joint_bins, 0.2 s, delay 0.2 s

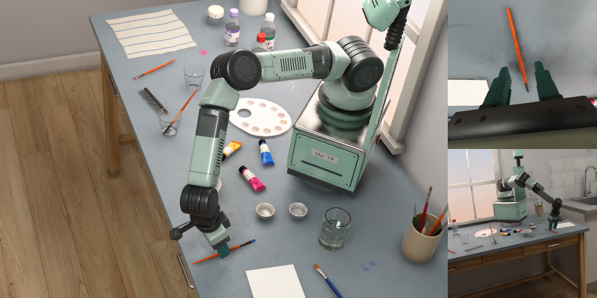R joints -46 75 42 79 -42 62 -138, 153 442 835, -19 -27 -95, 81 -58 0, 40. Camera -247 1519 2253, 26 -68 -68, -90 -42 7

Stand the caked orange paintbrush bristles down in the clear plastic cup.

127 130 128 126 129 129 128 109
